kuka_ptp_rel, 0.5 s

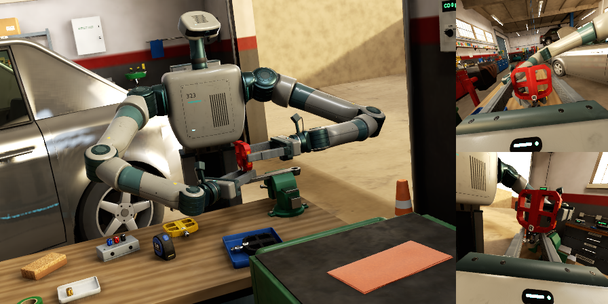R joints 73 25 -97 77 -8 76 -108, 498 48 962, -65 76 1, 76 65 1, 39. L joints 44 56 -60 124 143 -23 102, 499 51 1025, 14 -99 0, -99 -14 0, 99. Torso joints 675. Base. Camera 2030 -234 1398, -96 15 -22, 18 97 -13

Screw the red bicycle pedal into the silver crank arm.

R: PTP_REL {A1 0.10, A2 -2.70, A3 0.01, A4 -4.25, A5 -0.68, A6 5.56, A7 0.29}
L: PTP_REL {A1 0.01, A2 0.02, A3 -0.03, A4 0.06, A5 -0.03, A6 0.05, A7 0.02}
L: GRIP(89.5)
SET_base({forward 0.0, left -0.2, turn_left -0.05})
